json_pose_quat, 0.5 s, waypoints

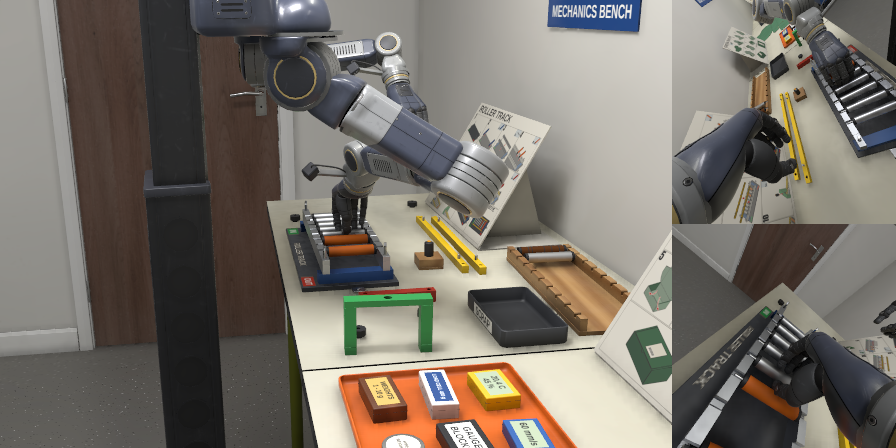R 215 106 62, 0 15 -99, 2 99 15, 19, tips 15 30 123, 21 64 125, 4 63 125, -13 62 122, -28 61 109. L 401 301 203, 0 0 -100, -9 100 0, 26, tips 15 -26 125, 21 -67 126, 4 -67 125, -13 -68 122, -27 -69 109. Base. Camera -125 -1363 511, 21 94 -28, 98 -22 -2
{"right": {"position": [0.215, 0.106, 0.062], "rotation": [0.001, -0.009, -0.997, -0.077], "gripper": 0.019, "thumb": [0.015, 0.030, 0.123], "index": [0.021, 0.064, 0.125], "middle": [0.004, 0.063, 0.125], "ring": [-0.013, 0.062, 0.122], "little": [-0.028, 0.061, 0.109]}, "left": {"position": [0.401, 0.301, 0.203], "rotation": [0.000, -0.046, 0.999, -0.002], "gripper": 0.026, "thumb": [0.015, -0.026, 0.125], "index": [0.021, -0.067, 0.126], "middle": [0.004, -0.067, 0.125], "ring": [-0.013, -0.068, 0.122], "little": [-0.027, -0.069, 0.109]}, "base": [0.000, 0.000, 0.000]}

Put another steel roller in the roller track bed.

{"right": {"position": [0.221, 0.103, 0.080], "rotation": [0.001, -0.012, -0.997, -0.078], "gripper": 0.048, "thumb": [0.016, 0.011, 0.124], "index": [0.021, 0.073, 0.125], "middle": [0.004, 0.075, 0.126], "ring": [-0.013, 0.073, 0.122], "little": [-0.027, 0.072, 0.109]}, "left": {"rotation": [0.000, -0.046, 0.999, -0.001]}}
